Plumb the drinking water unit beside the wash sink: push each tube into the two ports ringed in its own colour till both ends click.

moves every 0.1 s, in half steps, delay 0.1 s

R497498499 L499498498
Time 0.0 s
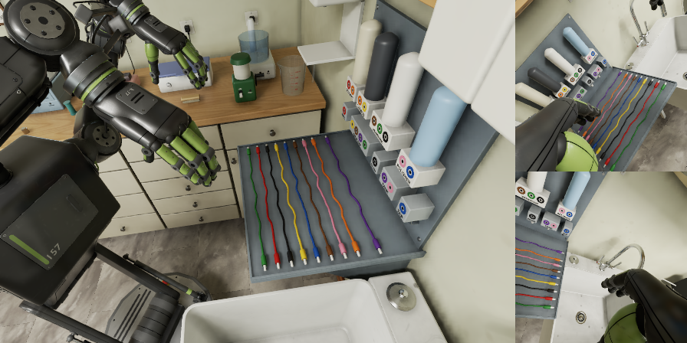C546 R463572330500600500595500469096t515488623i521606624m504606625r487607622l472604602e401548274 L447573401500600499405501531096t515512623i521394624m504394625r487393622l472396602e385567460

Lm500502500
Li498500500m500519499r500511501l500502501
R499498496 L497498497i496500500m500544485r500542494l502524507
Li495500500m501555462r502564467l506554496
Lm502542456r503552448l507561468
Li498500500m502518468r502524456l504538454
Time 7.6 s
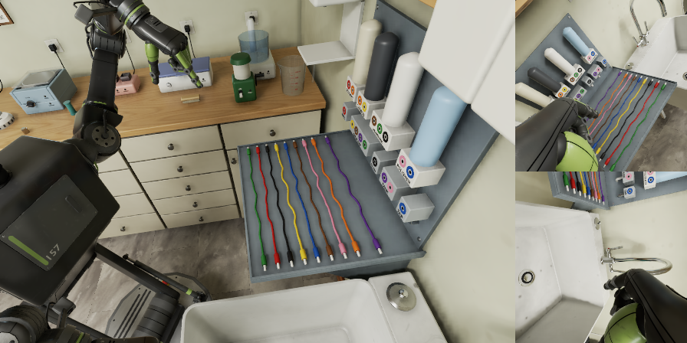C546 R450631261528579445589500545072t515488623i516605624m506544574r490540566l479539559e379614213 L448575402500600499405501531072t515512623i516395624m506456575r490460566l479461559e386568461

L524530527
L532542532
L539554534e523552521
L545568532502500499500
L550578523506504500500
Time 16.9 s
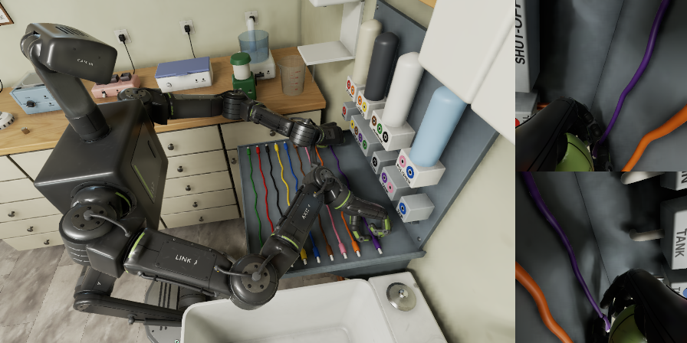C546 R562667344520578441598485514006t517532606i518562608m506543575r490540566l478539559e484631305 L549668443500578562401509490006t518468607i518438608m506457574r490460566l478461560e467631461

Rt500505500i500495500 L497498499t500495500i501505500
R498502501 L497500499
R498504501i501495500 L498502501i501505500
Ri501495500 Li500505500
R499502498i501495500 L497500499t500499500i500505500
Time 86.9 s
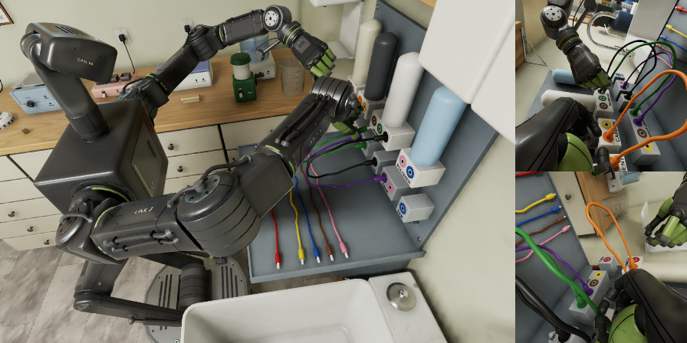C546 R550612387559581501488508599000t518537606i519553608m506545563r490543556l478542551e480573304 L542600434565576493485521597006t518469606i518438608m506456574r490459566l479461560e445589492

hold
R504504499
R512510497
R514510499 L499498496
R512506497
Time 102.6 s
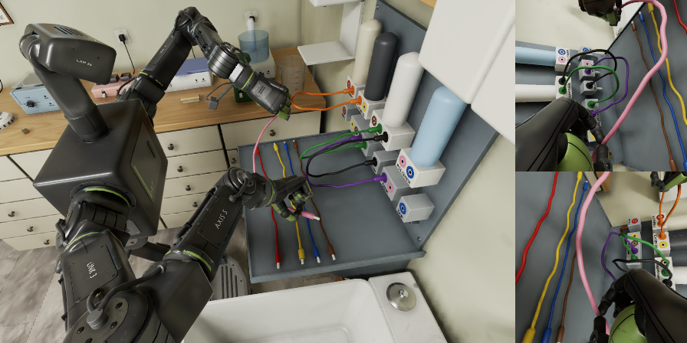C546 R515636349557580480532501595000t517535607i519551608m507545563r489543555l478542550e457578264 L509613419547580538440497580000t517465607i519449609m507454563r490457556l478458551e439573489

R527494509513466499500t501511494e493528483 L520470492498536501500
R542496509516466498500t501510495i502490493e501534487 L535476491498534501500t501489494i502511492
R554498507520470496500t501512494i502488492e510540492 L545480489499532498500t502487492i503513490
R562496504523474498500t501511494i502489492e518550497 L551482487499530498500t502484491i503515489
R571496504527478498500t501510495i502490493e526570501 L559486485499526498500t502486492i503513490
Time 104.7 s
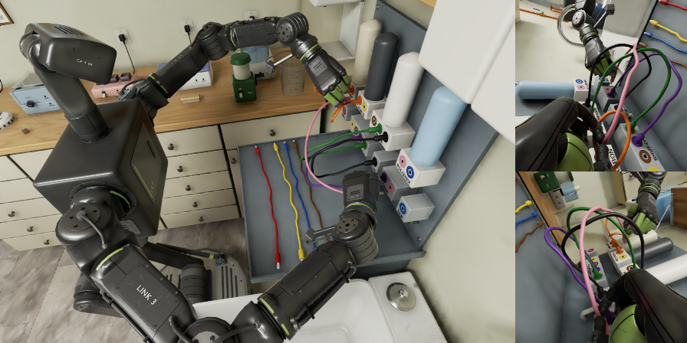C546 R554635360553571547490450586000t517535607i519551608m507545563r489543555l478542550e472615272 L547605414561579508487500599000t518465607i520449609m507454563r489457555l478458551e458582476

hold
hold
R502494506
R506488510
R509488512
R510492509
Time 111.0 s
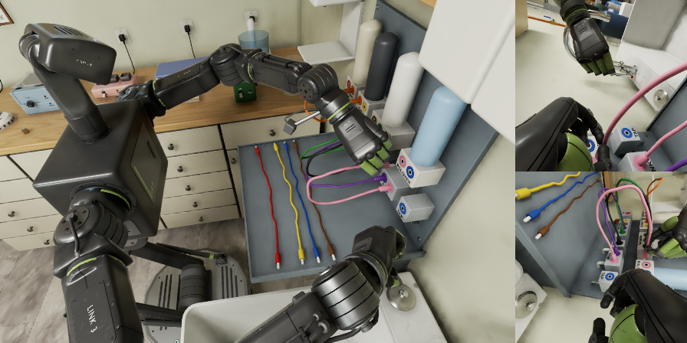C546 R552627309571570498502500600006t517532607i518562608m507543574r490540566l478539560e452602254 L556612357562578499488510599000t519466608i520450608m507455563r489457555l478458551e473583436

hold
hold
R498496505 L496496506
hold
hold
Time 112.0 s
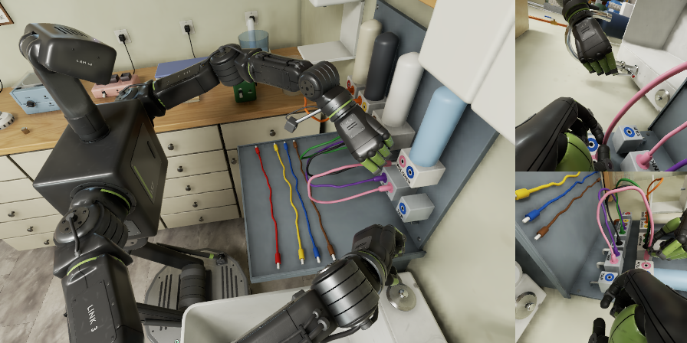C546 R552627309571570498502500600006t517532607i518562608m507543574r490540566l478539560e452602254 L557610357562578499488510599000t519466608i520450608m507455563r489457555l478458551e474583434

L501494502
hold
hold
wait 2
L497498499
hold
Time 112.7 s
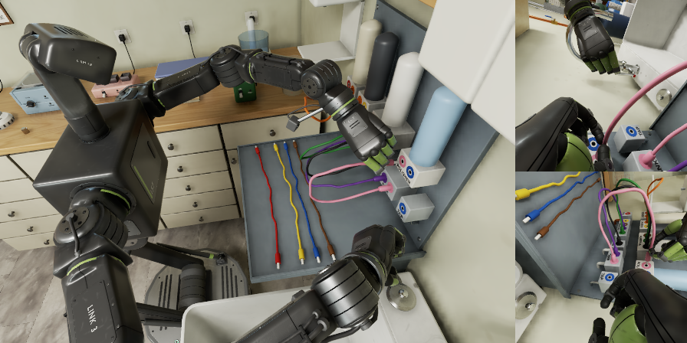C546 R552627309571570498502500600006t517532607i518562608m507543574r490540566l478539560e452602254 L558610357562578499488510599000t519466608i520450608m507455563r489457555l478458551e474583433

hold
hold
L500496506
L506496509
L511496506
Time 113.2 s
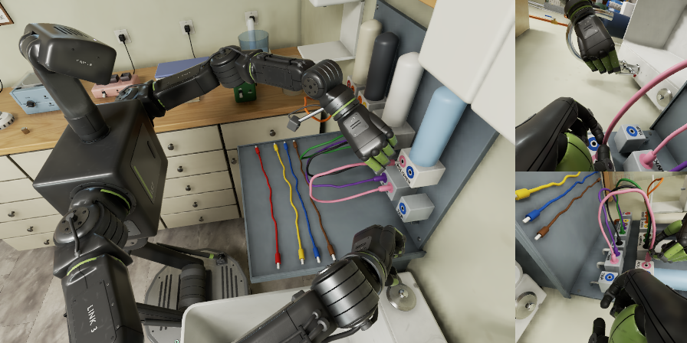C546 R552627309571570498502500600006t517532607i518562608m507543574r490540566l478539560e452602254 L559610357562578499488510599000t519466608i520450608m507455563r489457555l478458551e474583433

L515498505499500498500
L513502501500500494500
L510506498500498489500
L512508504500498485500t500487493i502511492
L516508509500498485500t500485492i502513491
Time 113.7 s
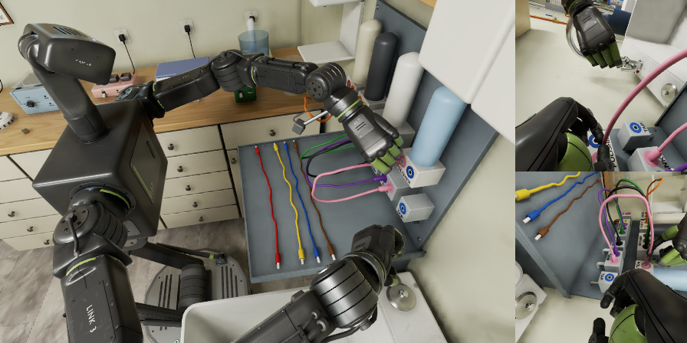C546 R552627309572570498502500600006t517532607i518562608m507543574r490540566l478539560e452602254 L563611357568573500488511599000t519466607i520450608m507455563r489457555l478458551e474585432

L527508513501498491500t500483491i503514490
L531504514t501481489i504516488
L537500518t501479488i504517487
L537504518t501478487i504518486
L534504517
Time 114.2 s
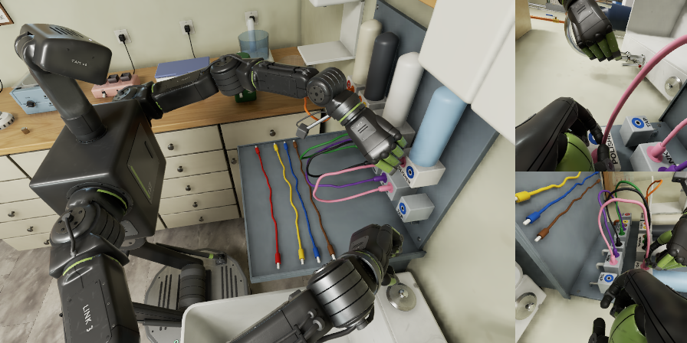C546 R551626309572570498502500600006t517532607i518562608m507543574r490540566l478539560e453602254 L565611357569572500489511599000t519466606i520450607m507455563r489457555l478458551e475588429

L533504517t501478488
L520502513
L506502510
L493502505e495480519
L484500502
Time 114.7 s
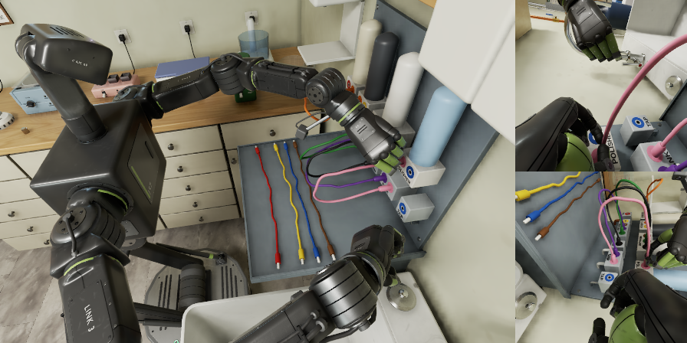C546 R553627309571570499502500600006t517532607i518562608m507543574r490540566l478539560e453602254 L564611357570571501488511599000t519466607i520450608m507455563r489457555l478458551e474586432

R497494503499500498500 L483500500
R494494502 L487500501
hold
Li505519484
Lr500500501
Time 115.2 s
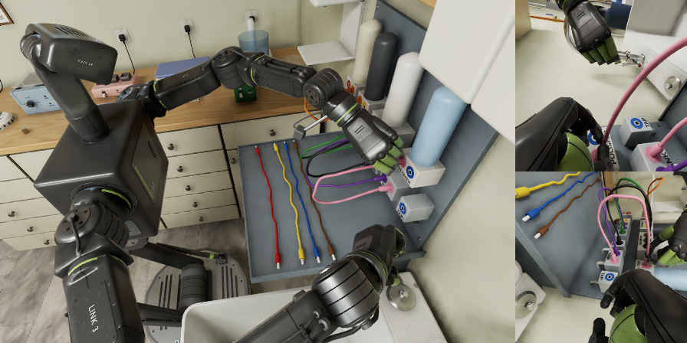C546 R553627309572570498502500600006t517532607i518562608m507543574r490540566l478539560e452602254 L563611357570571501488511599000t519465608i519450608m507455563r489457555l478458551e474584434

L489498500t501484490i503512490m500500502r500501502l500501501
Lt499494495i500499496m500501504r500502506l501502505
L487498499t499502498i499490499m499501509r500502508l501501505
R494496502 Lt499504499i499488500m499501506r500502507l501502507
R486498501500502500500 L483490494t500506500i499490500r500501505
R477500501500508500500 L483482496i499496501m500500502r500500502
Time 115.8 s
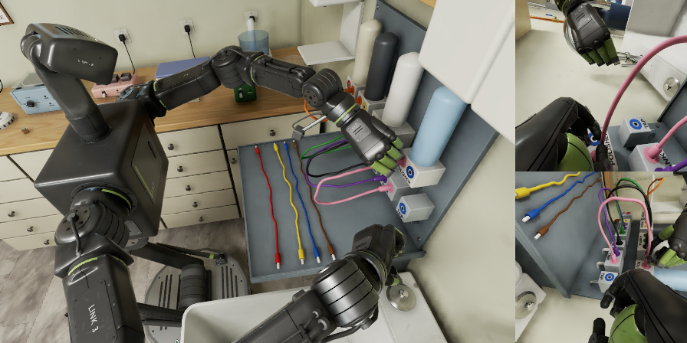C546 R551627309572570498502500600006t517532607i518562608m507543574r490540566l478539560e451602253 L561611357570571500488511599006t518468606i518438608m506457571r490460565l479461558e474583434

R465504503501516502500 L476476499t500501500m500500502r500500501
R453506506501522504500 L463474504i500501500m500500502
R442510510503528503500 L443480520500496500500t500499501m500500502
R437512514503532501500 L428492537500492500500
R442512516503530501500 L418504554501484502500i500501500e458438562
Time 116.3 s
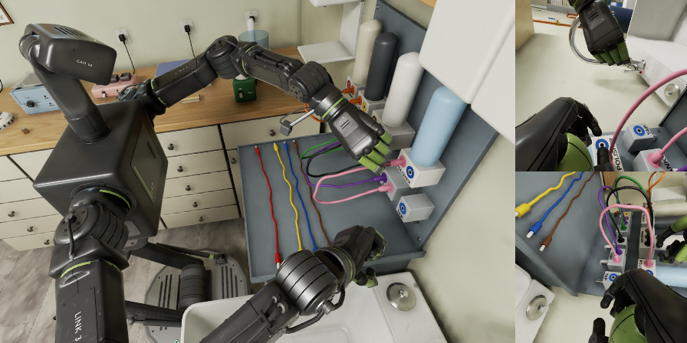C546 R539630310569571483524499597006t517532607i518562608m507543574r490540566l478539560e442602248 L550606359570571502486511598007t518469607i518437608m506457573r490460566l479461559e469574444

R455512516501526504500 L413512564500476504500
R464512512501524504500 L415516568500472504500
R468512511503524503500 L418520571500470504500
R470512512503522501500 L423520573500468504500
R473512513501522502500 L426520574500468504500
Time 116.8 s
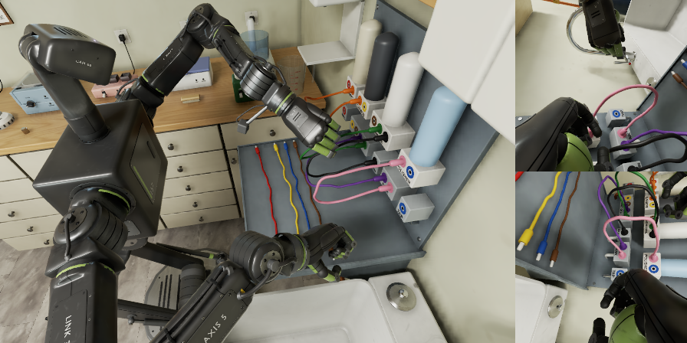C546 R528634312562572470546498589006t517532607i518562608m507543574r490540566l478539560e440603248 L528610378566573519462511592006t518468607i518438608m506457574r490460566l479461559e456562460

R473512513501524502500e514490508 L428522578500466504500
R472514515501524504500e518490508 L433526580500462504500
R473516524501526504500 L441528579500460504500
R474522532501530504500 L453532577500460504500e481494518
R477524539501532502500 L465540576500460504500e488500513
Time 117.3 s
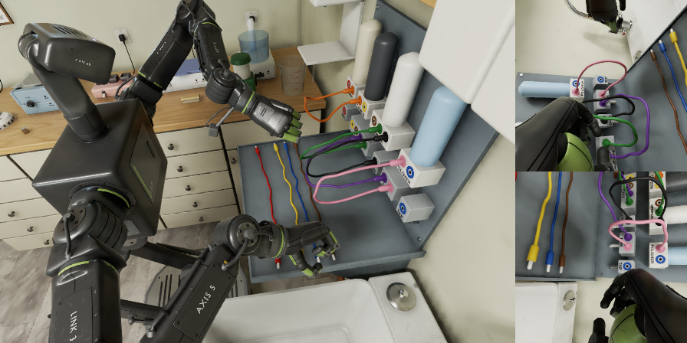C546 R522638316552574458564498577006t517532607i518562608m507543574r490540566l478539560e447602251 L512617397555575536436510576006t518468607i518438608m506457574r490460566l479461559e448560469

R481524544503532501500 L477548578500460506500e498508512
R483524545503530503500 L483556578500460506500e506518510
R486522546501528504500 L486562579501462504500e511524511
R488524546501528502500 L490566577501462504500e515528511
R490522545501528502500 L491568575500462504500e519532510
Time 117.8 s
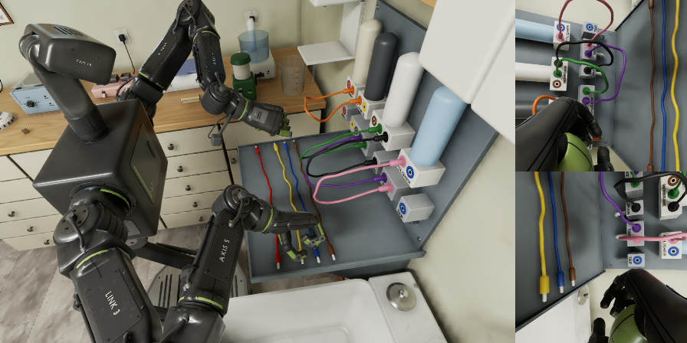C546 R517646329536576446584498554006t517532607i518562608m507543574r490540566l478539560e467601266 L505634421533577554411506545006t518468607i518438608m506457574r490460566l479461559e450565473

R491522542501526502500 L494568571500462504500e520536507
R492522540501526502500 L496568566500462504500e522538502
R494524535501528502500 L499564558500462504500
R498524529503528501500 L503556546501462502500e530550499
R503526518503526501500 L505544530501466502500e531554496
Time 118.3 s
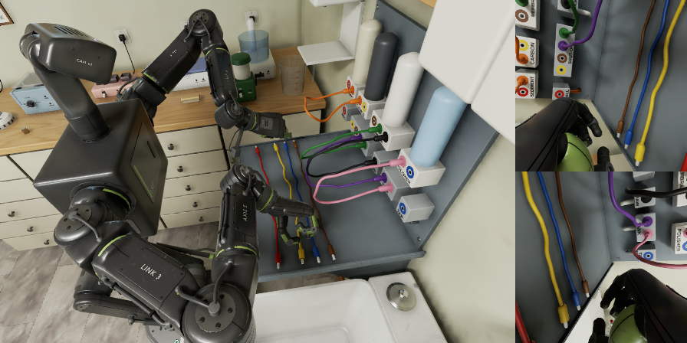C546 R515652338521577440595499533006t517532607i518562608m507543574r490540566l478539560e480605283 L504652437510579561401503513006t518468607i518438608m506457574r490460566l479461559e456576475

R506524510501524502500e519504538 L508532514501470502500e529542486
R510520505501522502500e515496533 L512522504501476502500
R513514499503518501500e510494524 L514514499501482502500
R510508498503512501500e505490513 L512506497501488502500
R507504497500506500500e503488507 L509502496500492500500
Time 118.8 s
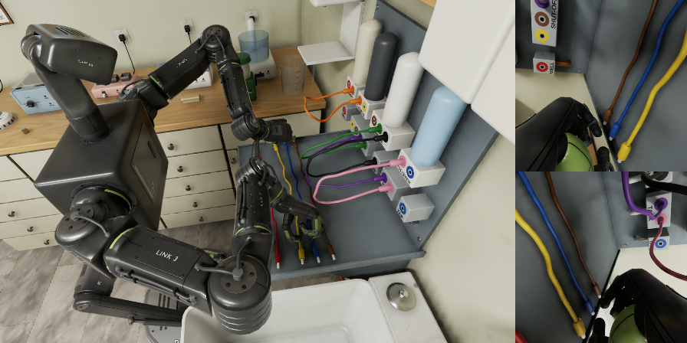C546 R517658340508579439599500513006t517532607i518562608m507543574r490540566l478539560e484604291 L507659440494578562401500490006t518468607i518438608m506457574r490460566l479461559e462583471

R504502499500504500500
hold
hold
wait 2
L499498498
R499500496
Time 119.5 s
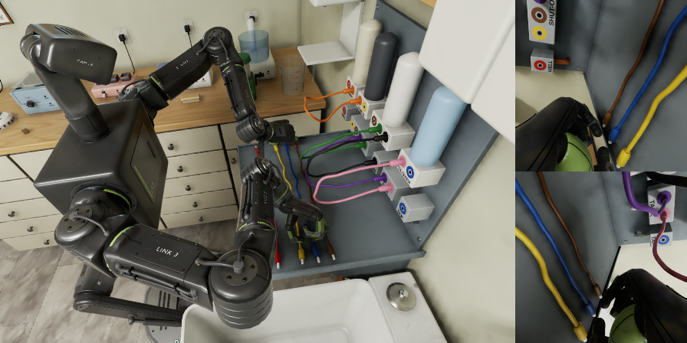C546 R518659340506579439599500510006t517532607i518562608m507543574r490540566l478539560e484604291 L508660440492578562401500487006t518468607i518438608m506457574r490460566l479461559e463583470

R498500494 L499498498
hold
hold
hold
R510510503499496498500 L509512494499502503500
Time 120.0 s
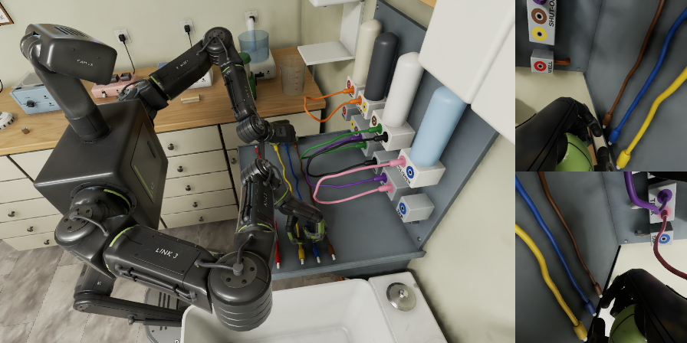C546 R518659339507579439599500511006t517532607i518562608m507543574r490540566l478539560e484604291 L508660439492579561401500487006t518468607i518438608m506457574r490460566l479461559e463583470

R520524507501494497500 L518524491498504505500
R520530507 L516530492498504505500
R513526506499496498500 L510528494
R503520503 L504520499501502502500
R498512501 L498512501
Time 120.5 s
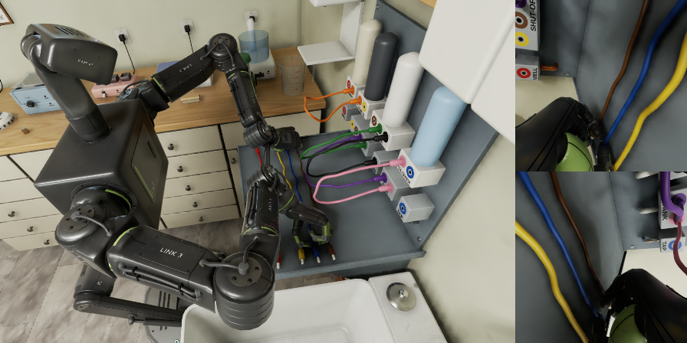C546 R523667340510578439599499514006t517532607i518562608m507543574r490540566l478539560e485607292 L512667438491579561401496490006t518468607i518438608m506457574r490460566l479461559e465588467

R498504501502500499500 L498506501
hold
R499500498t501499500
hold
hold
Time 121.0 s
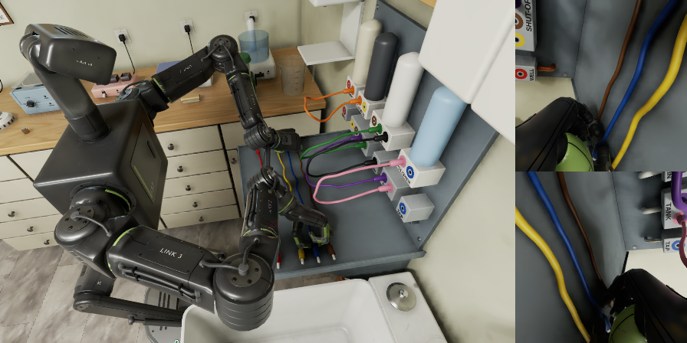C546 R523667340510579439599499514006t517532607i518562608m507543574r490540566l478539560e484608292 L512668438491579561401497490006t518468607i518438608m506457574r490460566l479461559e466589467

R498502501t501505500i501495500 L496502500t500496500i501505500
hold
R497502499i501495500 L497504499i501505500
R497504499i501495500 Lt500497500i501505500
Ri500495500 Li500505500
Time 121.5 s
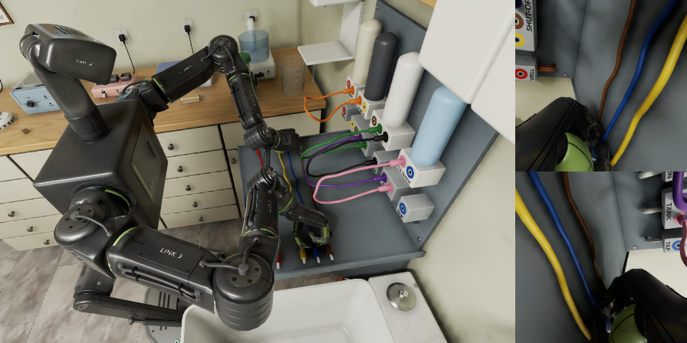C546 R522667341510579439599499514000t517536607i519556608m507543574r490540566l478539560e484608292 L512668438492579561401497490000t517464607i518442609m506457574r490460566l479461559e466589467

Rt501498500i500495500 Lt500502499i500506499
Rt501497500i500495500 Lt500504499i501506499
Ri501495499 Li501506499
Ri501495499 Li501505499
Rt501501499i500498499 Li501505498
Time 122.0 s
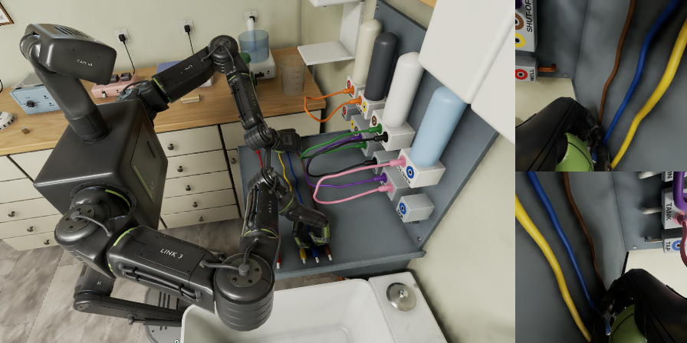C546 R523667341510579439599498514000t517533607i519551608m507543574r490540566l478539560e484608292 L512668437492579561401497490000t517467606i519447608m506457574r490460566l479461559e466589467

Rt501508496i501494496m500500499r500500499l501500499 Li501505498
Rt502516492i502488491m500500497r500500497l501500497 Li500501499
Rt503520488i504483487 Lt501495498i501504497m500499499r500500499l500500499
Rm500500497r500500497l501500497 Lt502487494i502510493m500500497r500500497l500499498
R498502501t503519489m500500497r500500497l501500497 Lt503481490i504516489l501500497
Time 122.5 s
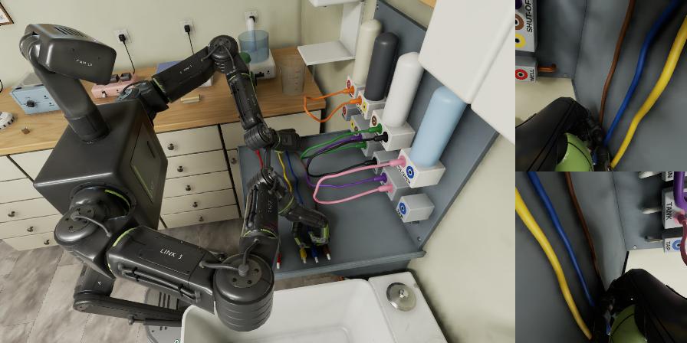C546 R523667340510579439599499514000t517535606i519551607m507543571r490540563l479539557e484608292 L512668437492579561401497490000t517465606i520449607m506456572r490460565l479461558e466589467

Rm500500497 Li504517488m500500497r500500497l501499497
Rm500500497r500500497l500500498 Lt503481489m500500497r500500497
Rm500500497r500500497l500500498 Lm500500497l500500498
Rm500500497l500500498 Lt503480488i504518486m500500497r500500497l500500498
Rm500500497r500501498l500501498 Lm500500497l500500498
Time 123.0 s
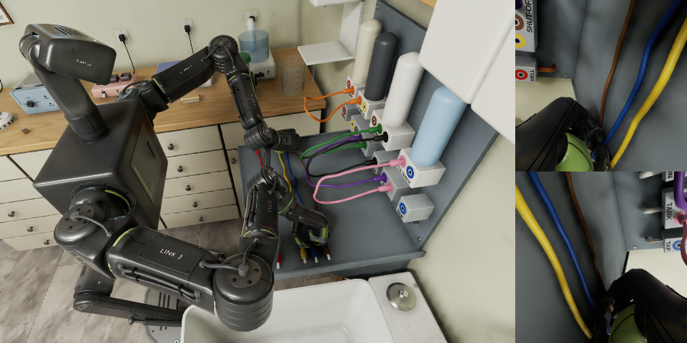C546 R523667340510579439599499514000t517535606i519551607m507544566r490540559l479539553e484608292 L512668437492579561401497490000t517465607i519450608m506457568r490460560l479460554e466589467

R498498501m500500497r500501498 L494502502m500500497r500499497l500499498
R497490499m500501498l500501499 L494492502t503480487m500500497l500499498
R495474498m500501498r500501499l500501499 L493478503r500499498
R493452498t503517490i504485489e498470494 L492456501500500500500m500499498r500499498l500499499e489470504
R493440498500496500500t502512494i503488493m500501498r500501499l500501499 L493440498499504498500l500499499
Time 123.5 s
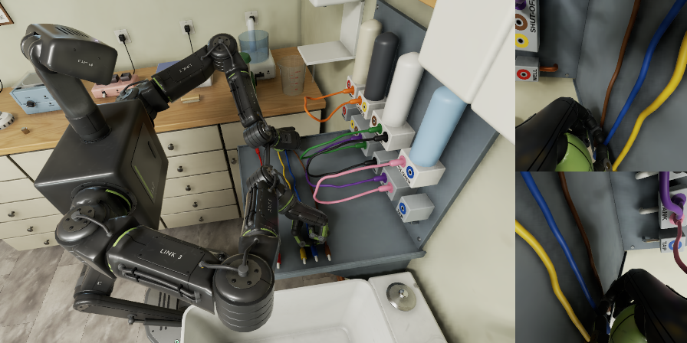C546 R522660340510579439599499515000t517535606i519551607m507545563r490541557l478541551e484605291 L511661437492579561400497491000t517465607i519450608m506456563r490459557l478459552e464585468

R497444497502484499500t502510496i502491495r499501499l500501499 L495444493500516500500m500499499r500499499
R499456498504472499500t502509496m500501500 L500458489503526501500r500498499
R502470499504466499500t502510495r499502499 L504472488503534503500
R504478499504464499500m500500501 L504480488501538504500t503479487i504519485
R502480499505462496500 L503478486501538502500
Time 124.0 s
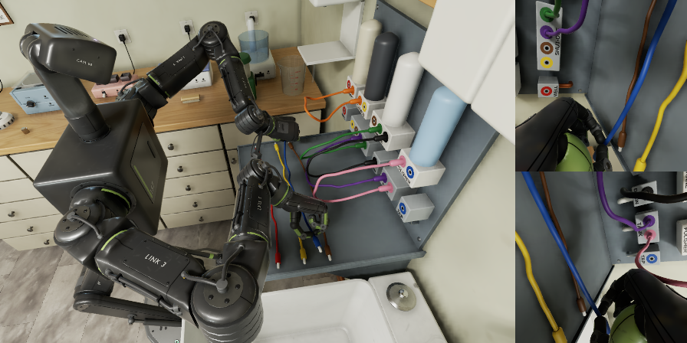C546 R523652340525580446592497538000t517535607i519551608m507546562r490543556l478542551e479600281 L513653435506578562401495515000t517465607i519450608m506455563r490457556l478458551e459579473

R496476500505462496500e464488447 L501470480501538502500e477478518
R488470498504462499500 L494454468503536501500t503479486i504519484
R485468495504462499500 L489436455503536503500
R483468494506464498500 L485426441501536504500
R481468495506464498500t502511495i502490494 L485420435501536502500
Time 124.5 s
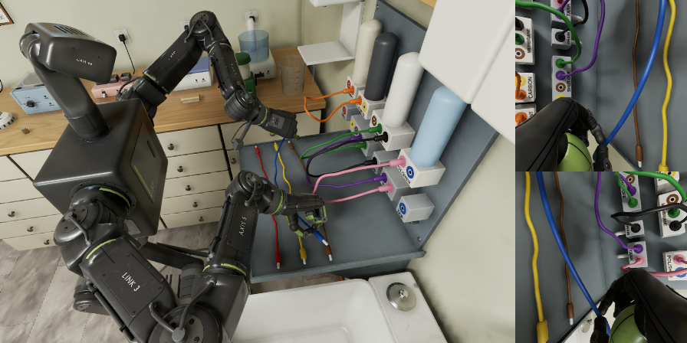C546 R521644340545581463571493570000t517535607i519551608m507545562r489543555l478542550e467597267 L512637422528577557414493551000t517465607i519450609m506455563r490457556l478458551e453571475

R479470495504464499500t502510495i502491494 L484418433501536502500e481458484
R481470495504466499500t502512494i502490493 L485418435501534504500
R481470495506464498500t502513493i502489492 L487418434501534504500
R483474496506464498500t502512494i502489493 L490424437501536504500
R486482497504464499500t502514493i502488492 L497434448501536504500
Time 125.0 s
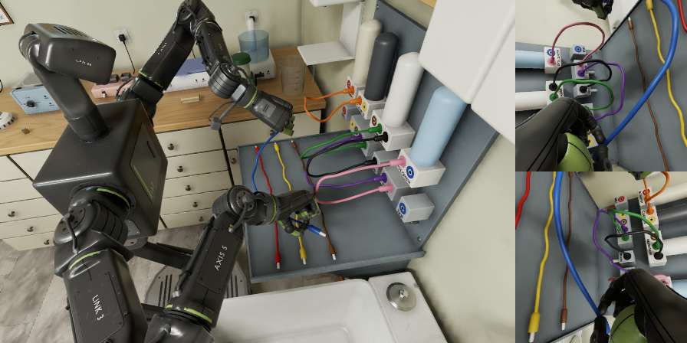C546 R517637339556581483543489590000t517535607i520551608m507545563r489543555l478542550e453598255 L510615404543577546437490577000t517465607i519450609m506455563r490457556l478458551e449562471

R495486498504462499500t502516491i502486490 L507446458501538502500
R513492499504462499500t502517490i503484489 L521462466501538502500
R533496502504462499500t503519489i504483487 L536472471501538504500e514510492
R553496505504462499500t503520488i504482486 L552476469503538503500
R571496506503464497500t503520487 L566476465503538501500
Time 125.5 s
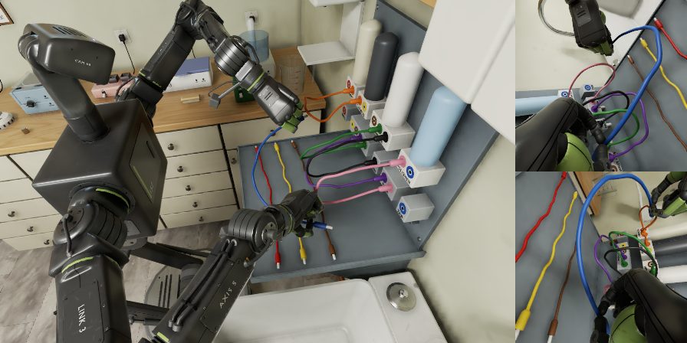C546 R524636340558581505512486598000t517536607i519551608m507545563r489543555l478542550e450599253 L518606394554578532464487593000t517465607i519450609m506455563r490457556l478458551e451563469

R589496508503466497500e554500534 L579482465501534502500
R597496511503470497500 L584486469501528502500
R589496514503480497500 L583492480500520500500
R576498513501488497500 L575496494499514498500
R559496509499494498500t503520488 L560496504501508497500
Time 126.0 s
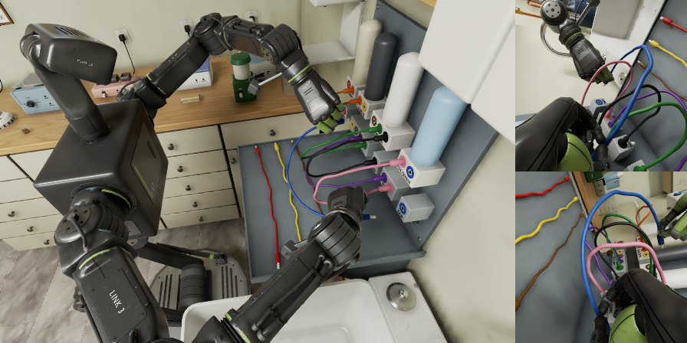C546 R548636343556580520490483598000t517536606i519551608m507545563r489543555l478542550e465602264 L541604387559579519486486598000t517465607i519450609m506455563r490457556l478458551e464573458

R543496507499496498500t502516491i503486490 L545496510e519514471
R529498503t502511494i502490493m500500499 L529496508e513508478
R517498504t502510495i502490494 L517498504e509508486
R506498504 L508498503e505504491
hold
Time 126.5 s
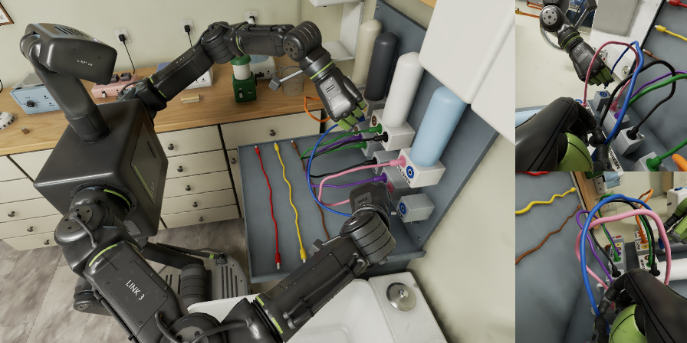C546 R556636344557580521488483598000t517535607i519551608m507545562r489543555l478542550e471603270 L550604388559578519487486598000t517465607i519450609m506455563r490457556l478458551e467575454

Rm500500501 L497498503
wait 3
L497496503
R497496503 L495496504
hold
L497498503500502500500
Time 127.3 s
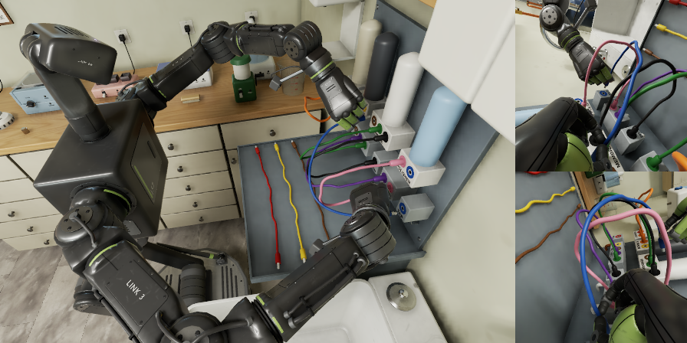C546 R556636344557580521488483598000t517535607i519551608m507545563r489543555l478542550e471603270 L549604389560578519487486598000t517465607i519450609m506455563r490457556l478458551e466575454

hold
hold
R503496507
R507494512 L496498501
R507494512
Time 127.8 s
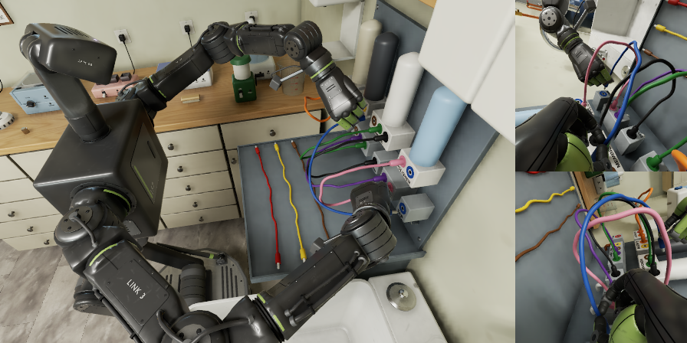C546 R557635345557580521488483598000t517535607i519551608m507545563r489543555l478542550e472603271 L550604389560578519488486598000t517465607i519450609m506455563r490457556l478458551e466575454

R508494510
hold
hold
hold
R501498502
R505498502
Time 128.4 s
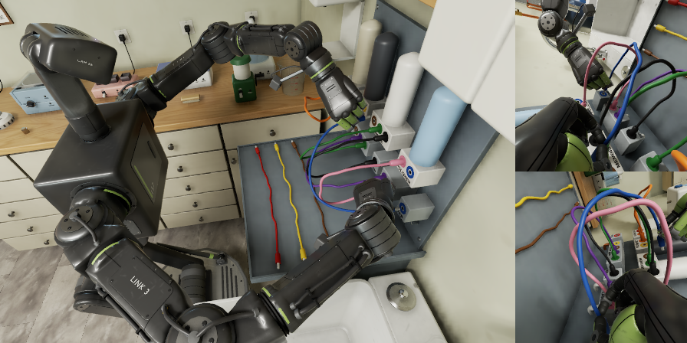C546 R558635346557580521488483598000t517535607i519551608m507545563r489543555l478542550e473603272 L550604389560578519488486598000t517465607i519450609m506455563r490457556l478458551e466575454

R510498505
R514498503
R513498499502502493500e501500504
R512498497502504484500
R516498496501504480500t502513493i502489492
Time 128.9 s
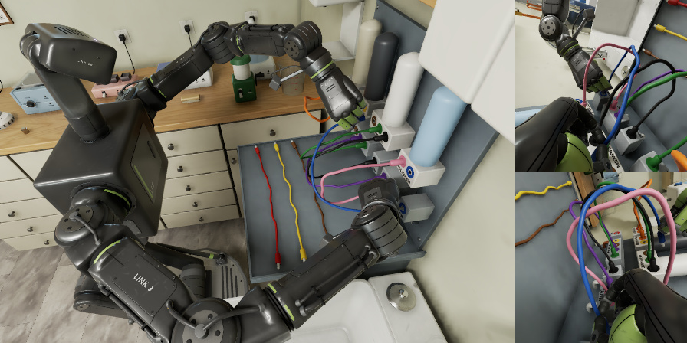C546 R561635346559578521488483598000t517535607i519551608m507545563r489543555l478542550e474604273 L549604389560578519488486598000t517465607i519450609m506455563r490457556l478458551e467575454

R520502496502504482500t502514492i503487491
R530504499502502488500t502516491i503485490
R537502501500502494500t502518491i503484489
R542498503t503519491i504483489
R546498503t503520490
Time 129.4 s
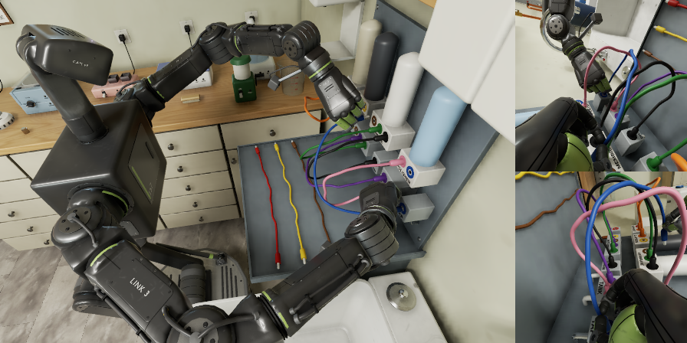C546 R564636345566572521488483598000t518535604i520551606m507545563r489543555l478542550e474606274 L548603388560578519488486598000t517465607i519450609m506455563r490457556l478458551e467575454

R541502505i504482488
R537502501i504483489
R524500501t502520492
R509498501
R496496501i504482490
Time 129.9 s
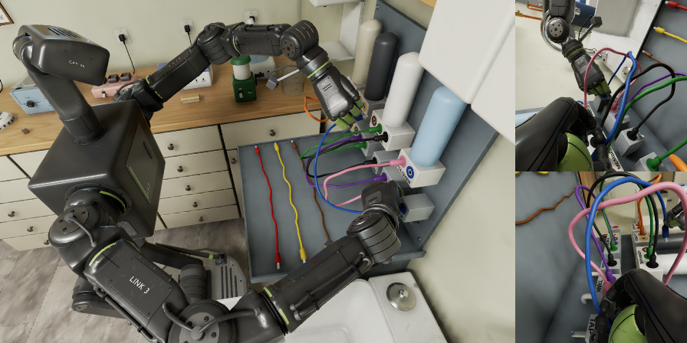C546 R564636346567571520489483598000t517536604i519551606m507545563r489543556l478542550e474606274 L549604389560578519488486598000t517465607i519450609m506455563r490457556l478458551e467576453

R486496501t503520490i504482489
R486496501
Rt503520488i504482486e497494497
R490496502
hold
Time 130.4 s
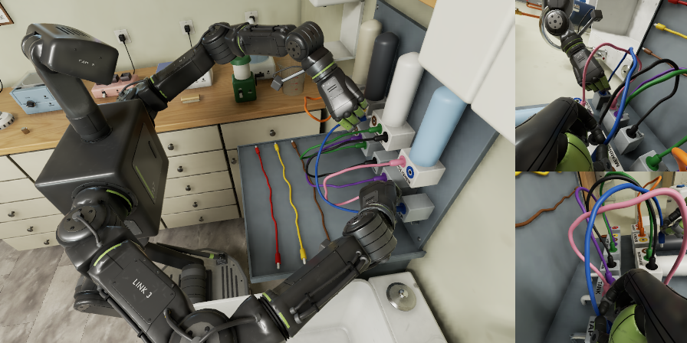C546 R563635346568571520488483598000t517536607i519551608m507545563r489543556l478542550e472605271 L550604389560578519488486598000t517465607i519450609m506455563r490457556l478458551e467575454

hold
hold
R490498502t503516490i503487489m500499502r500499502l500499501
Rt501506496i500499496m499499506r500499504l501499503
R487496501t501497499i499509499m499499510r501497507l501497506
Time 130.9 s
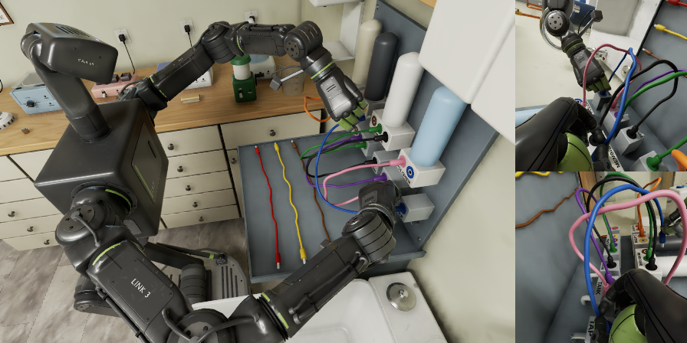C546 R563635346568571520488483598000t517536607i519552608m507544565r490542557l478541552e472605271 L550604389560578519488486598000t517465607i519450609m506455563r490457556l478458551e466575454

R480492504t501496500i499511500r500499505l501498505
R472486505t501495500i498511500m500500505l500499503
R465476499t501496500i499505500m500500502r500500502l500500502 L496498500
R461470488t500499500i500501500m500500502r500500502l501499502 L498500490498500501500
R467472466497504499500i500499500r500500502l501500502 L502502456
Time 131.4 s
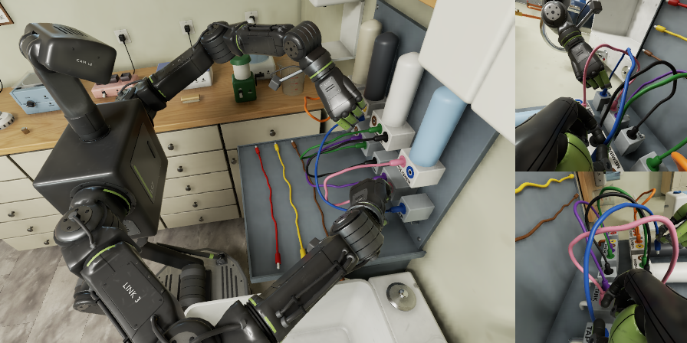C546 R556631344568571520489483598008t518531606i518563607m506544574r490541563l478539558e468603266 L549604388560578518488486598000t517465607i519450609m506455563r490457556l478458551e467575453

R477476442493508498500t500501500r500500502l500500502 L505504421497500499500
R484484427490510497500i500499500e464484469 L506506401497500499500e517502418
R487488419488512498500l500500501 L506506396496500500500e513504409
R490492416487512499500r500499501 L509506402495500498500
R492494415488512498500 L511510414
